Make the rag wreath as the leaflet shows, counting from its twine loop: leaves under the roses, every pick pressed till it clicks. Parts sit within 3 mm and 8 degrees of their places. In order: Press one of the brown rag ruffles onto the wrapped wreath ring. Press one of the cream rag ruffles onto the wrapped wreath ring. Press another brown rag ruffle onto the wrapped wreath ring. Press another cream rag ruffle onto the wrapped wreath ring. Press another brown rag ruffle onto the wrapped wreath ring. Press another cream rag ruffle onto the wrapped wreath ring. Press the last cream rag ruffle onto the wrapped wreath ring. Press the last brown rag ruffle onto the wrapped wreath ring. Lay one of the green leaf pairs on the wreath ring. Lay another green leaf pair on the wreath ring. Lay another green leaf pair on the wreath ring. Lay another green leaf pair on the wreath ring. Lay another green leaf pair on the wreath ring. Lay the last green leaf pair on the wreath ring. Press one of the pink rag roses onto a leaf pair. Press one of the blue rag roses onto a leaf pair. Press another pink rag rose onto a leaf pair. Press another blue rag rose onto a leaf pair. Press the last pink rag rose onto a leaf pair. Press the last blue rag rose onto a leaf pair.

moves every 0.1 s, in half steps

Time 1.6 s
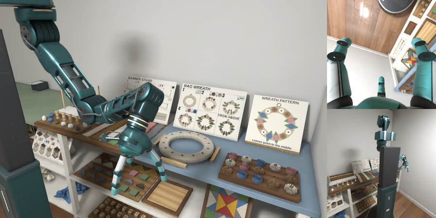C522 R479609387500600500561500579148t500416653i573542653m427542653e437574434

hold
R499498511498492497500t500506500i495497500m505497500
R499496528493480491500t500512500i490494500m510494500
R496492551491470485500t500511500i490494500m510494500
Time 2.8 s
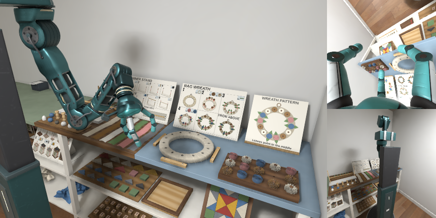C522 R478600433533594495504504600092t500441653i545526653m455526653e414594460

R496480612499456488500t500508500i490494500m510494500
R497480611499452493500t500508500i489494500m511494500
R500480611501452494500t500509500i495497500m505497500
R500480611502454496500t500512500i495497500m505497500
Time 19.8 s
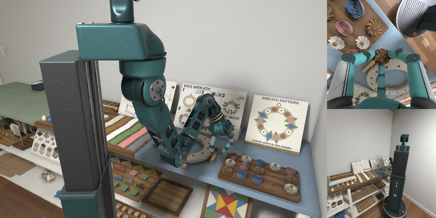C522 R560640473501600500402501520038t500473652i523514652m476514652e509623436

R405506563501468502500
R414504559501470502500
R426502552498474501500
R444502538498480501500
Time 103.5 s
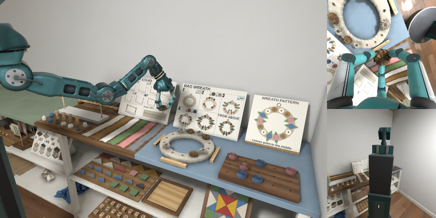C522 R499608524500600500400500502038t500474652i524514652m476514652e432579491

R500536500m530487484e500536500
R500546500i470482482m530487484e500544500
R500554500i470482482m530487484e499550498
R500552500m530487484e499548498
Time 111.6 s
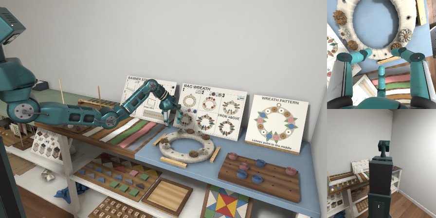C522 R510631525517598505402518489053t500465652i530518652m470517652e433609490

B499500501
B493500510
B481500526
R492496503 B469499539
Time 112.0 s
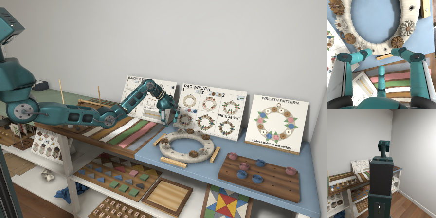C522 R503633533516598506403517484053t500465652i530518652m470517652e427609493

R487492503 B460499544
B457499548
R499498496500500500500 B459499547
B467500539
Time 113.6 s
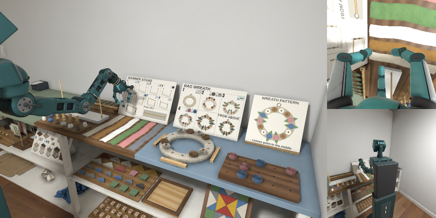C522 R428632607511598513425517436053t500465652i530518652m470517652e384608534

B538504577
B537504576
B536504572
B534504567
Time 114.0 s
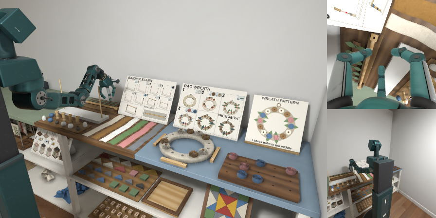C522 R395632637508598516442517420053t500465652i530518652m470517652e370608556

B531503561
R502500499 B527503552
B522502543
B517502534
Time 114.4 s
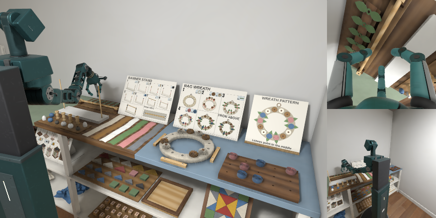C522 R369632654505598517457517411053t500465652i530518652m470517652e358608570

R502498496 B512502525
R502498496 B507502514
R503498498
hold
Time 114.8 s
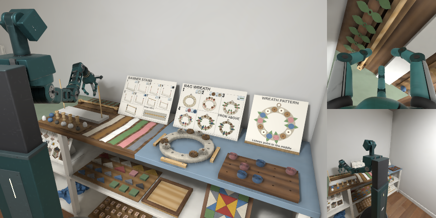C522 R362632658505598517461517410053t500465652i530518652m470517652e355608574

hold
hold
hold
hold
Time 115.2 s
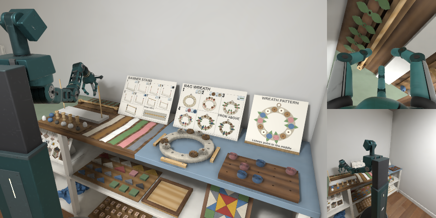C522 R362632658505598517461518410053t500465652i530518652m470517652e354608573

hold
hold
R514508502502500499500t500502500i499499500m502499500 B500500500
R532516506503502498500t500505500i497498500m504498500
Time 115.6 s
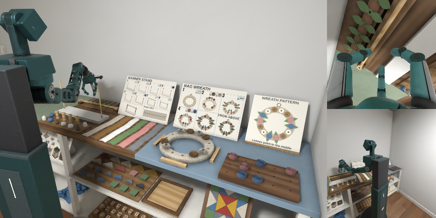C522 R363632658505598518461518410053t500466652i530518652m470517652e355609573

R553528510506504495500
R571536513509504495500t500505500i497498500m504498500
R585546515511504494500i497498500m503498500
R592550515512506493500i497498500
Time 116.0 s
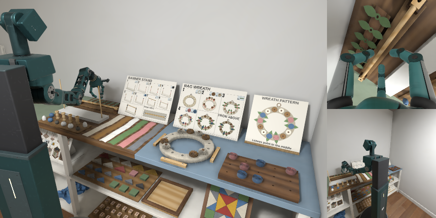C522 R377640661509597523459525412042t500472652i527515652m475515652e361614571

R587546514511506491500t500502500i498499500m502499500
R577540514509504493500t500506498i494496498m507496497
R559532510509504495500t500501500i500500501m501499500
R541522507508502497500t500498501i500500501m499501501
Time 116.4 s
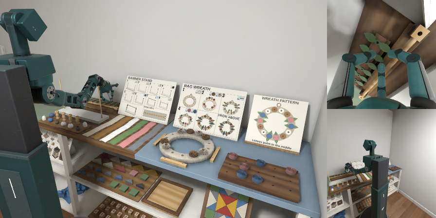C522 R394649664514595529457532416033t500476651i522513651m479512651e368617569

R521510504
R506502501
hold
hold
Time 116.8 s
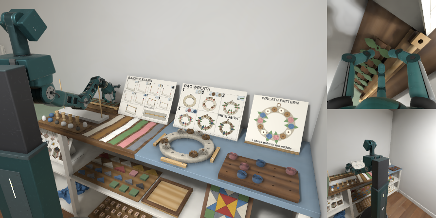C522 R397650664515594531458534416038t500472653i524514653m477514653e370618568

hold
Rt500493500
hold
Rt500493500
Rt500492500
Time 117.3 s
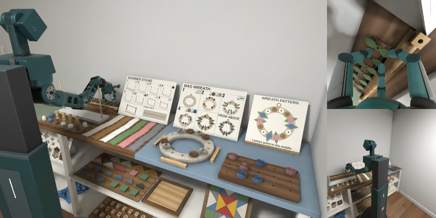C522 R397650664515594531458534416043t500466653i524514653m476514653e370618568

Rt500492500
Rt500492500
Rt500493500
hold
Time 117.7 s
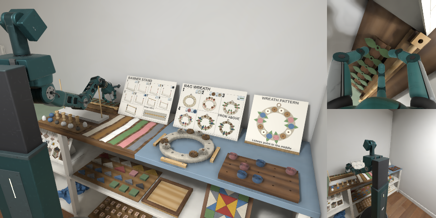C522 R396650664515594531458534416049t500457653i524514653m476514653e370618568

hold
hold
hold
R501512502500502500500
R501524502
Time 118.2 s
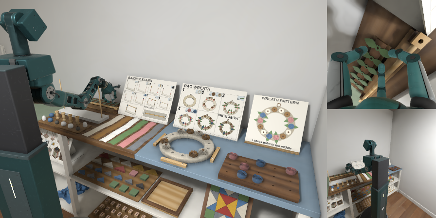C522 R397651664516594531457534416051t500453653i524514653m476514653e370618568

R500532503500502500500
R501534504500502500500
R501530502
R501524502
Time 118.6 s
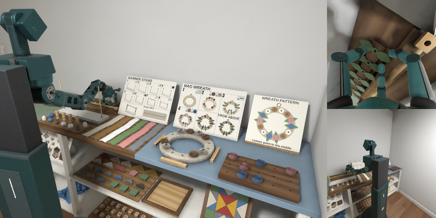C522 R397657665516594530456534417051t500453653i524514653m476514653e369618568

R504516505
R505508509
hold
R501502502
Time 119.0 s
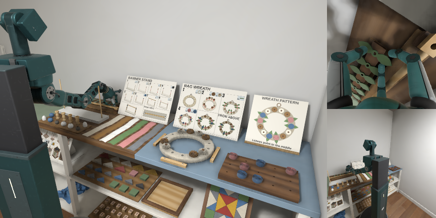C522 R397660666516594530456534417051t500453653i524514653m476514653e370616569

hold
hold
Ri497498501m503498501
hold
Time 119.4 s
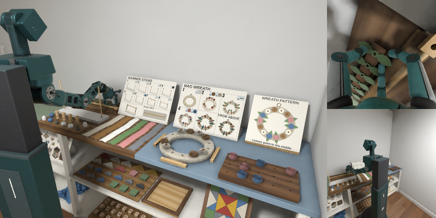C522 R398660666516594530456534417051t500453653i524514653m477513653e370617569

Ri497498501
Ri497498501m503498501
Ri496498500m504498500
Ri496498500m504498500
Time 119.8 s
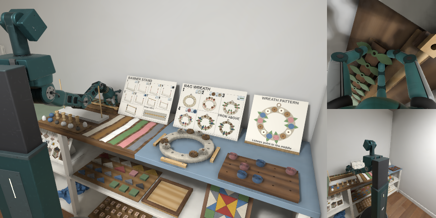C522 R398660666516594530456534417046t500453653i521512654m480512655e370617569

Ri495497500m505497499
Rm505497499
Ri495497499
R500500500
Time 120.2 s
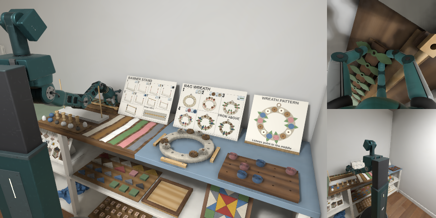C522 R397660666516594530456534417045t500453653i520511656m481511655e370617569

hold
hold
R500482500
R500462500504500499500
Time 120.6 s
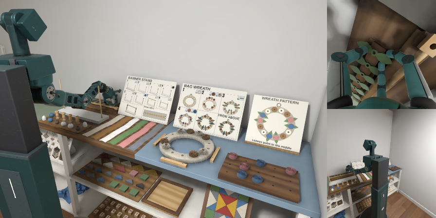C522 R397659666516594530456534417045t500453653i520511656m481511655e370617569

R500436500510502497500
R499420498518502497500
R499400498522502496500
R499390496523502497500
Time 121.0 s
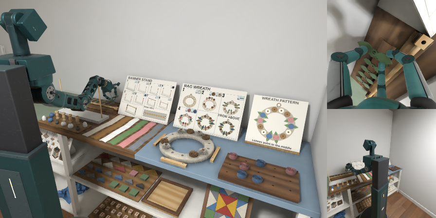C522 R398642666519589541456545422045t500453653i520511656m481511655e369620567

R499384496523502497500
R498390491522502496500
R493406481525504493500
R488428469526504495500
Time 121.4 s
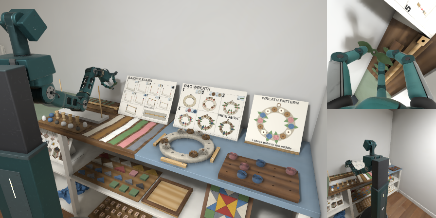C522 R397618664523579556457560433045t500453653i520511656m481511655e368621567

R484462459
R486486455498502501500
R488498461481504505500
R490500470468504507500
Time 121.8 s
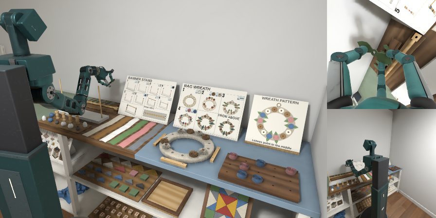C522 R394613655523579557455561434045t500453653i520511656m481511655e366625565

R488498474463504508500
R488498474463504508500
R490498475468502507500
R494498479476502506500
